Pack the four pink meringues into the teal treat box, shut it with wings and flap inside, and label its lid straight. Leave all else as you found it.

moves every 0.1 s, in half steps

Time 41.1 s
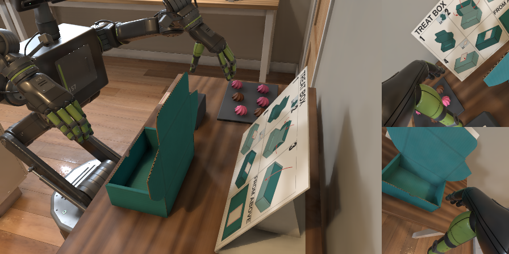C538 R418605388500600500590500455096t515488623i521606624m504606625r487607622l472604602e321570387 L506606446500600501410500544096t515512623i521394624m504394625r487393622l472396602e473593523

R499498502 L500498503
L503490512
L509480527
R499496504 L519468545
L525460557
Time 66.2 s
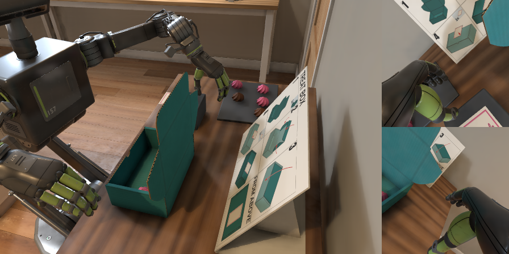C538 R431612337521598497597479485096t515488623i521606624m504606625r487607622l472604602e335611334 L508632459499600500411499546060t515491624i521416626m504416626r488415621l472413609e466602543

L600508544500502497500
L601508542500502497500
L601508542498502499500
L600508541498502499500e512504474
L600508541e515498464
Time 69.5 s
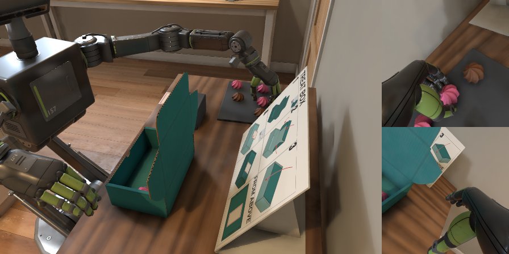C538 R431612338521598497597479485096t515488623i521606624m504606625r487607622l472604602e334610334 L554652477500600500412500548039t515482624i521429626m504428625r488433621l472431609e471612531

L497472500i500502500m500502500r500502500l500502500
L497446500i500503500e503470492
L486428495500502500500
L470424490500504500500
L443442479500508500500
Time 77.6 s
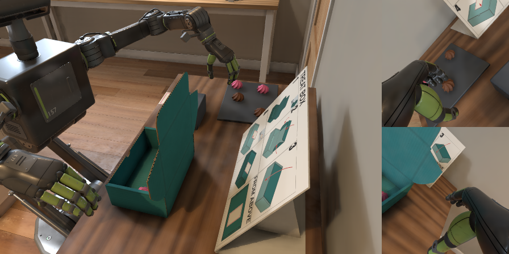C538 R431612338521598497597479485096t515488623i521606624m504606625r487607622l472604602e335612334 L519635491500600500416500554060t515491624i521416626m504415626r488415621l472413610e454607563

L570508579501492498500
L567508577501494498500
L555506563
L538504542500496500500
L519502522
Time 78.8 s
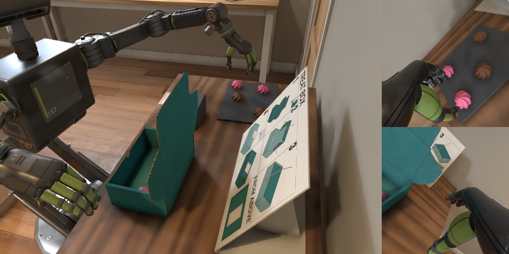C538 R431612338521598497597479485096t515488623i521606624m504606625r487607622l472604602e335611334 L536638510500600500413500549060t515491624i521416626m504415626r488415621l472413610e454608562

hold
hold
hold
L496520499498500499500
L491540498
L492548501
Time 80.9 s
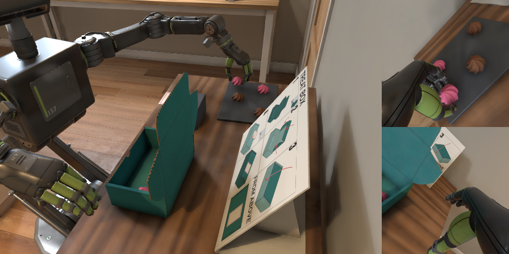C538 R431612338521598497597479485096t515488623i521606624m504606625r487607622l472604602e335611334 L535647510500600500413500549039t515482624i521428625m504428625r488434621l473432610e452610565

L477422475
L456442452
L438466433500498500500
L430482421
L429488418500498500500t500494499i500504499m500503499r500501500e510486487
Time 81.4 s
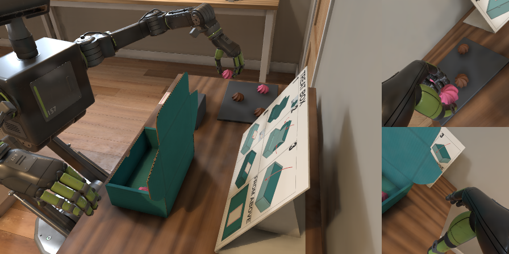C538 R431612338521598497597479485096t515488623i521606624m504606625r487607622l472604602e335611334 L522634495501600499412501548039t515482624i521428625m504428625r488434621l473433610e454607563

L429490418502498501500t500493499
L428490417m500503500
L426492418
L428492420500498500500
L428492420e529478452
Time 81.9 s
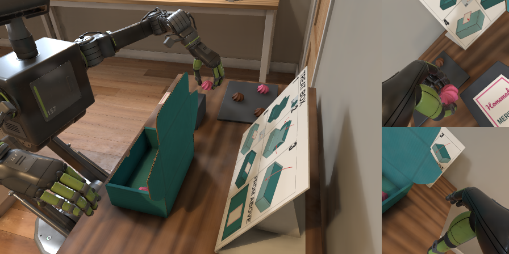C538 R431612338521598497597479485096t515488623i521606624m504606625r487607622l472604602e335611334 L502631473501600500411501547038t515481624i522429625m504428626r488435621l473433610e459604555

L429492418499498502500e530472445
L429492418
L429492418
L433492416
L440492411500498500500
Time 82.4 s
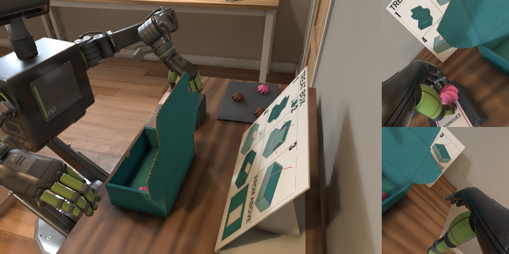C538 R431612338521598497597479485096t515488623i521606624m504606625r487607622l472604602e335611334 L483630450500600500411500546038t515481624i522429625m504428626r488435621l473433610e468597537

L451494407
L460496401e514476393
L468498397499498502500e506476391
L475500398e498482390
L478500397
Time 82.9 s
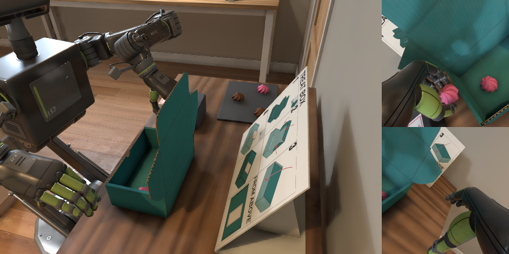C538 R431612337521598497597479485096t515488623i521606624m504606625r487607622l472604602e335611334 L472629422500600500410500544038t515481624i522429625m504428626r488435621l473433610e470591507

L479500396
L479500396500498500500
L481500397
L481500397e460496401
L481500403e455496408
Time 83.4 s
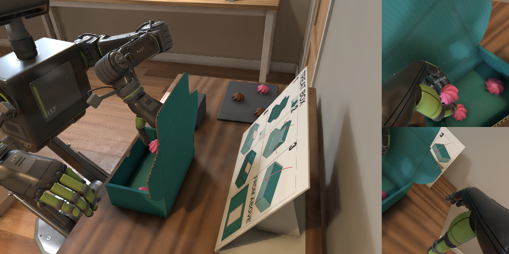C538 R431612337521598497597479485096t515488623i521606624m504606625r487607622l472604602e335611334 L467630393499600501410499543038t515481624i522429625m504428626r488435621l473433610e463590478

L484498422
L489498446498498499500
L495498474
hold
Lt499494499i499503500m500503499
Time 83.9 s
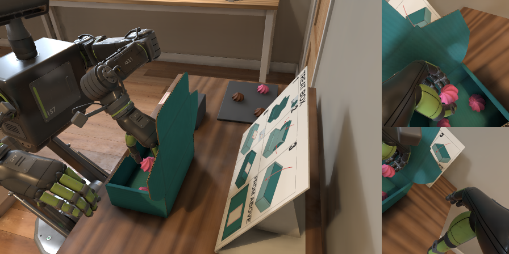C538 R431612337521598497597479485096t515488623i521606624m504606625r487607622l472604602e335611334 L464630380500600501409500542038t515481624i522429625m504428626r488435621l473433610e456590466

hold
hold
hold
L500498503
hold
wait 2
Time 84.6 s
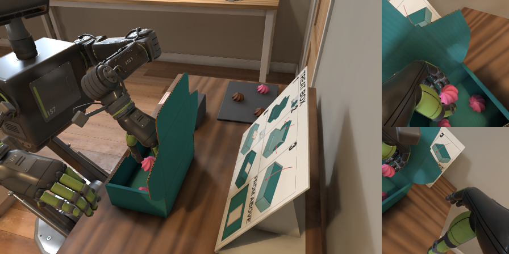C538 R431612337521598497597479485096t515488623i521606624m504606625r487607622l472604602e335611334 L464630380500600501409500542038t514481624i521429626m504428626r488435621l473433610e456590466

L501518506
L501542506
L502562507497500500500
L504572505
L504566505e509530502
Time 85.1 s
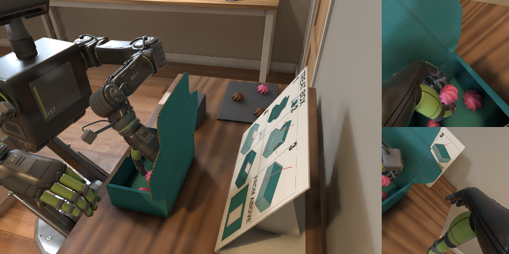C538 R431612337521598497597479485096t515488623i521606624m504606625r487607622l472604602e335611334 L465645381500600500409500542038t514481624i521429626m504428626r488435621l473433610e459597467

L499550504
L499538504
L499534502t500495499m500502499
L499518502t500498500i500501500m500501500
Lt500501500i500499500m500499500r500499500l500499500
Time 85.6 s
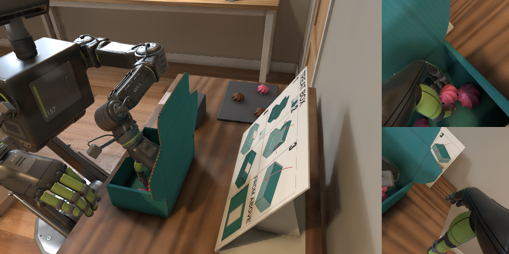C538 R431612337521598497597479485096t515488623i521606624m504606625r487607622l472604602e335610334 L465654381500600500409500542039t514482624i521428626m504428626r488435621l473433610e460602467

Lt500503500i500497500m500497500r500496500l500496500
Lt500505500i500494500m500495500r500494500l500494500
Lt500507500i500491500m500491500r500488500l500485500
Lt501503500i500494500m500491500r500488500l500489500
Lm500493499l500492499
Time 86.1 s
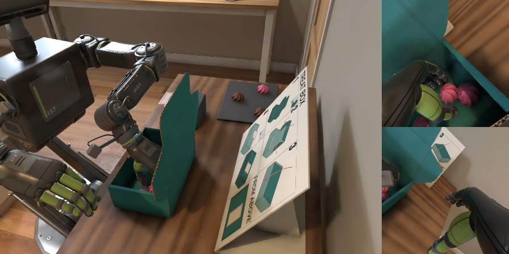C538 R431612337521598497597479485096t515488623i521606624m504606625r487607622l472604602e335610334 L465654381500600500409500542054t515488624i521420626m504418626r488422621l473419610e460602467

L500498503
Lt500499500
Lm501500500
hold
Lm500502500
L499492502m500503500
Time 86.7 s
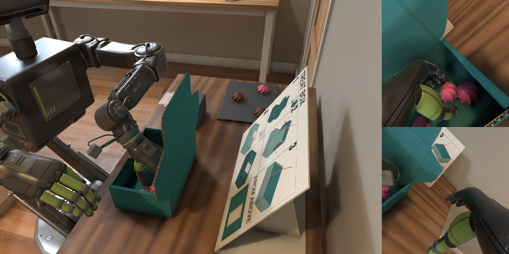C538 R431612337521598497597479485096t515488623i521606624m504606625r487607622l472604602e335610334 L465654381500600500409500542054t515487624i521420626m504417625r488419621l473417609e460602468

L499470502
L499442502
L499414502
L499398504501502498500t500504500i500496499m500496500r500496500l500496500e486448499
L501408516501500498500e490448507
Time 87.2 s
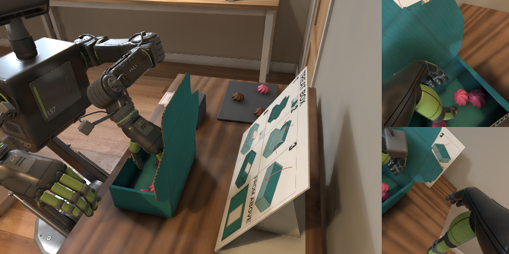C538 R431612337521598497597479485096t515488623i521606624m504606625r487607622l472604602e335611334 L465634381501600500410501543056t515489624i521418625m504418625r488418621l473415609e458594468

L503430532i500497500e500460520
L510460563500496500500e520478546
L516486591500494500500e535492572
L518496605500492500500e538498585
L517500609500492500500e535502590
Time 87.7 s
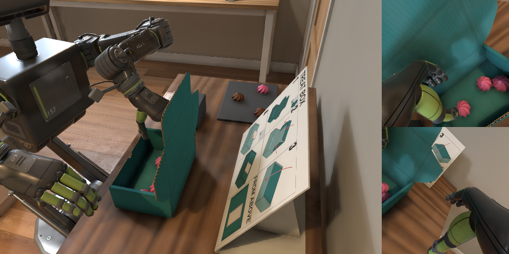C538 R431612338521598497597479485096t515488623i521606624m504606625r487607622l472604602e335611334 L469627402501600500407501538060t515491624i521416626m504416625r488416621l473413609e464588483

L519502610500492500500e528502592
L519502610502490501500e523506595
L519502610502490501500e515506595
L520502609502492501500e510510599
L528502608502492501500e503512601
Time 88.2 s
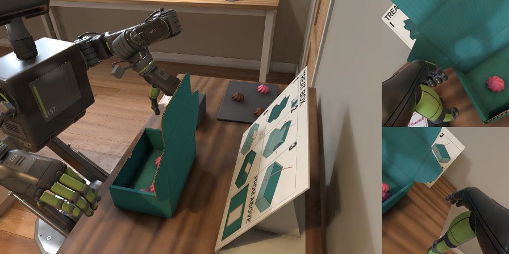C538 R431612337521598497597479485096t515488623i521606624m504606625r487607622l472604602e335611334 L475628431501600500405501530060t515491624i521416626m504416625r488416621l473413609e470590510

L537504604500492500500e496516600
L549504598500494500500e490520598
L559506591502496501500e486524590
L572506580502496501500e484524581
L581506572500496500500e483524565
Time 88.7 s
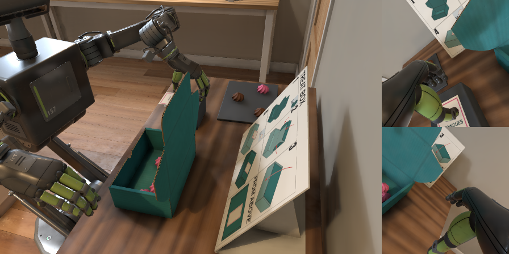C538 R431612338521598497597479485096t515488623i521606624m504606625r487607622l472604602e335611334 L491630455500600500403500525060t515491624i521416626m504416625r488416621l473413609e468595535

L587508567e484522551
L588508563500498500500e486520542
L589508561e487516533
L589508561500496497500
L589506561
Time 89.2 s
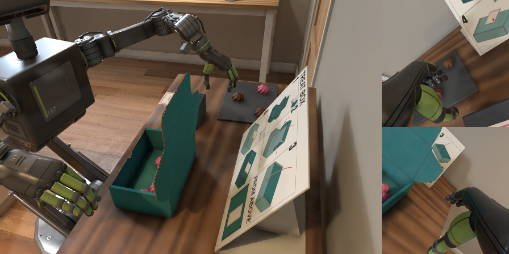C538 R431612338521598497597479485096t515488623i521606624m504606625r487607622l472604602e335611334 L516633472500600500403500523060t515491624i521416626m504416625r488416621l473413609e464601547

L589506561
L589506561500498500500
L589506561500496500500
L589508558e506502489
L589508558500498497500e508498483
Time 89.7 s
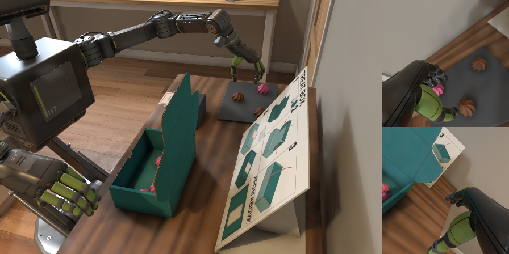C538 R431612338521598497597479485096t515488623i521606624m504606625r487607622l472604602e335611334 L541635488499600500402499521060t515491624i521416626m504416625r488416621l473413609e465603547

L589506558500498497500
L583506556
L567504544498498499500
L547502531
L525498514
